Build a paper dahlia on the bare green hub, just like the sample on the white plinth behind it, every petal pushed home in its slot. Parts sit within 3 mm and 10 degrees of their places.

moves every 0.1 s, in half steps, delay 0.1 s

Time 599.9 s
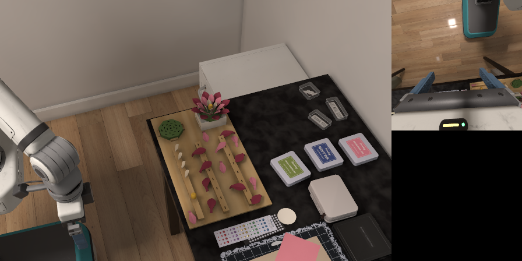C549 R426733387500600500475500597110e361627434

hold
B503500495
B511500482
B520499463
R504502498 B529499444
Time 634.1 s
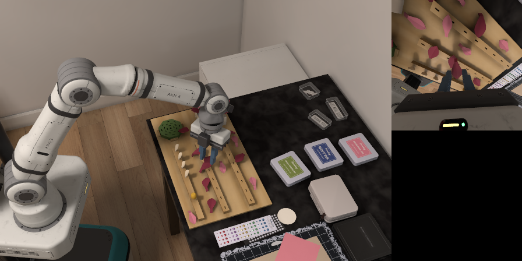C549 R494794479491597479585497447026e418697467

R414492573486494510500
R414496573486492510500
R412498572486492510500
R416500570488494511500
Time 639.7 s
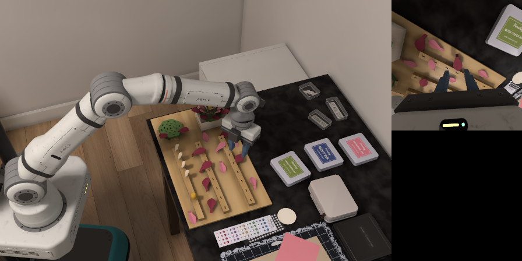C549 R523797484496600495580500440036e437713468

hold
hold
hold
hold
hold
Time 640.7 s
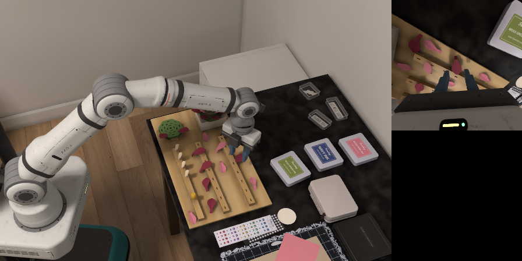C549 R523803484496600495580500440036e438714468

R500514500
R498510499
R498506499
R500502500
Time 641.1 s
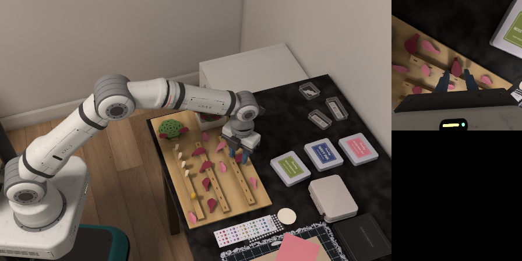C549 R523805484497600495580500440036e439715468

hold
R500498500500500500497
hold
R500500500500500500497
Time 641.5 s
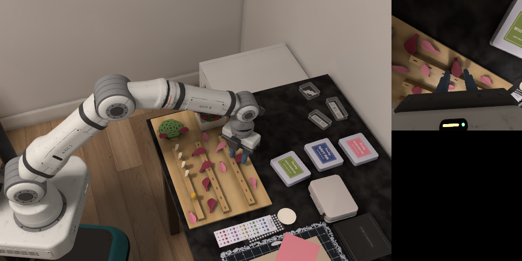C549 R523805484496600495580500440033e439715468

hold
R500500500500500500497
hold
R500500500500500500497
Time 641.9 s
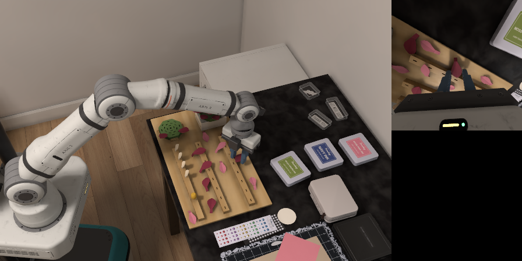C549 R523805484496600495580500440026e439715468

hold
R500500500500500500497
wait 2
R494482501500498500500
R487466506498492499500
R463454514490480496500
R437450524483466497500
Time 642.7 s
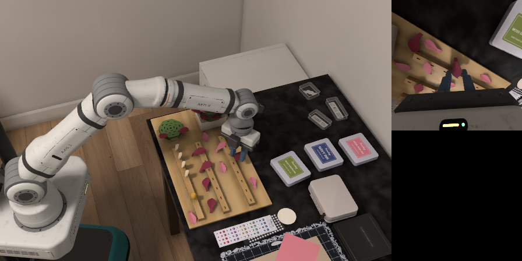C549 R521801485497600494583499444026e435711469

R414452536478454498500
R402464540473448497500
R395474543471444501500
R392480541469444504500
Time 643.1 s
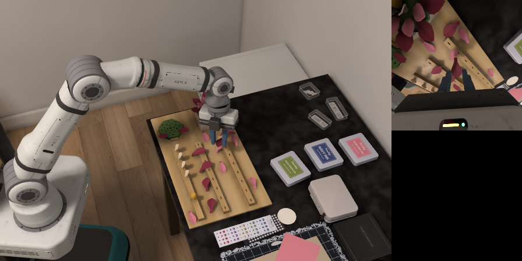C549 R502792493505597477597490477026e417699474

R393490542467446508500
R396500541468448510500
R412516535472456511500
R434528527478466509500
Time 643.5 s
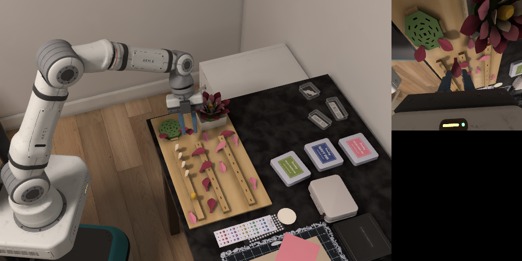C549 R480791502513590458598495519026e404693479

R462532516487482506500
R483528508495494504500
R494518501499498502500
hold
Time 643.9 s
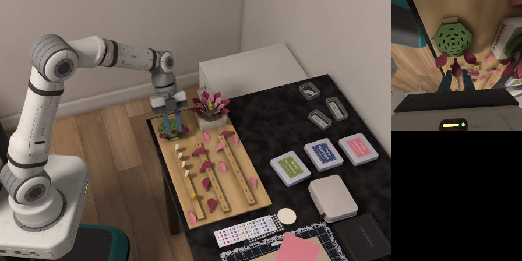C549 R473797505515587452595500531026e403694483

hold
hold
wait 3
R502502501
R502506501502500501500
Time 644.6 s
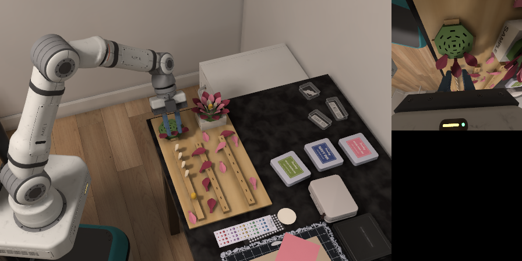C549 R473797505515587453595500531026e403694483

R502506501
R501504498
R500506500
R500506500
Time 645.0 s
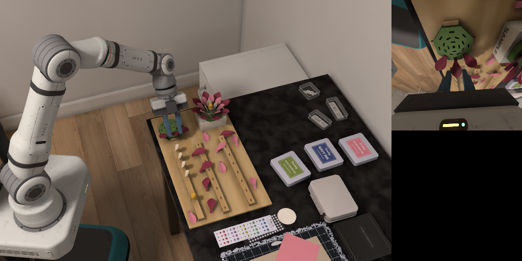C549 R473798505515587453595501531026e404695483

hold
hold
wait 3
R500506500
R500510500
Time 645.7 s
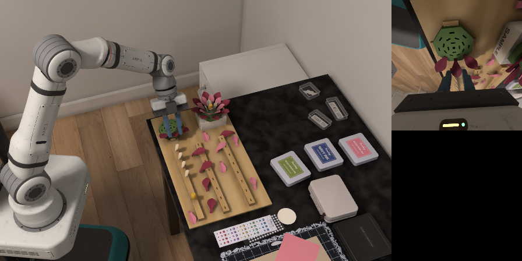C549 R473799505515587453595500531026e404695483

R500510500498498499500
R499508502
hold
R500502500500500500504
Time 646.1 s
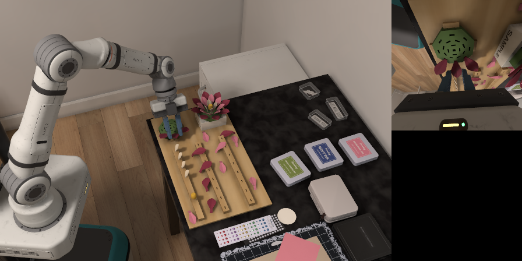C549 R473801505516587453595500532026e405695484

hold
hold
hold
hold
hold
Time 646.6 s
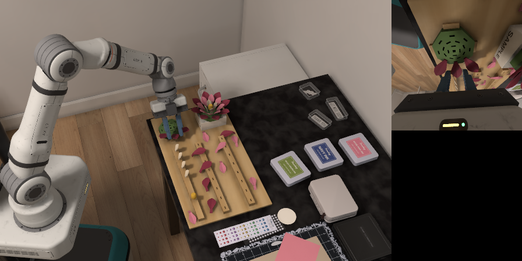C549 R473801505516587453595500532030e405696484

R500484504
R500468507502494504506
R509464501504480512500
R520470491508464521500
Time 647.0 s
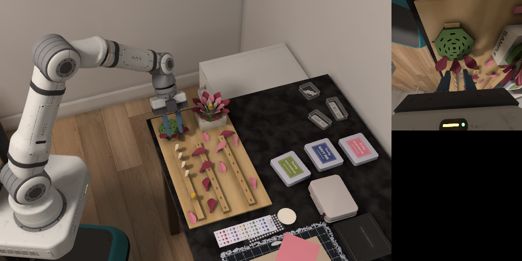C549 R473797506516587454593502536034e404695483

R526480485509452527500
R529486480511446528500
R532492480512442526500
R533494481513440525500
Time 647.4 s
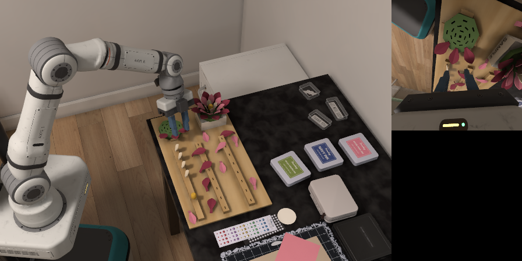C549 R480793502512594468568515571036e404692476

R532498482514440523500
R531500481513440520500
R531500481514440518500
R531500481514440516500
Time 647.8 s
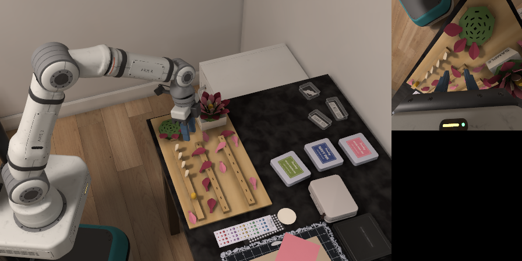C549 R487793498508598483528514595036e407693471

R531506481516438512500
R528508482515440510500
R525514483515448507500
R522520488511458505500
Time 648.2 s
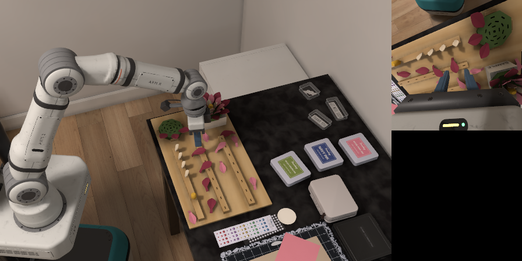C549 R492794494504600496489505599036e410693468

R514524492508474503500
R505524496
R500516500500496500500
R499506502500498500500
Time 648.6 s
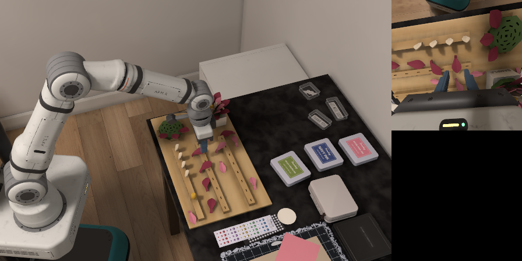C549 R495799493503600501473499596036e414696467

hold
hold
hold
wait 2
R501510498
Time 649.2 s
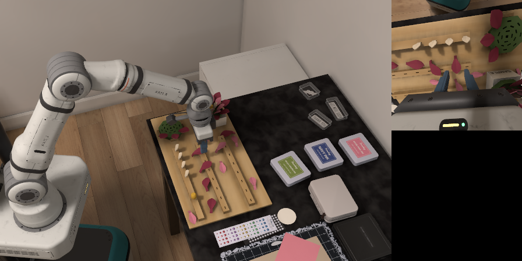C549 R495799493503600502473499596036e414696467

R501522498
R501524498499502502500
R500518500
R500512500500500500500
